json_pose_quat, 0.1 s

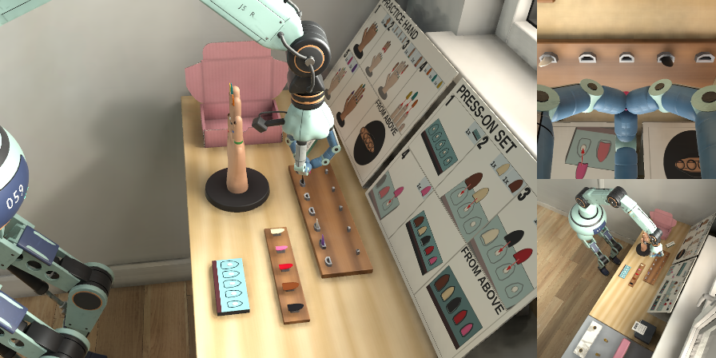R 609 78 91, 8 2 -100, 28 96 4, 2, tips 0 -9 133, 7 4 133, -9 5 132. Camera 586 -786 747, -5 78 -62, 100 8 2
{"arm": {"position": [0.609, 0.078, 0.091], "rotation": [0.036, 0.143, 0.989, 0.015], "gripper": 0.002, "thumb": [0.000, -0.009, 0.133], "index": [0.007, 0.004, 0.133], "middle": [-0.009, 0.005, 0.132]}}

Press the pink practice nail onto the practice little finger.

{"arm": {"position": [0.603, 0.077, 0.136], "gripper": 0.000, "thumb": [0.000, -0.008, 0.132], "index": [0.004, 0.003, 0.132], "middle": [-0.008, 0.004, 0.132]}}
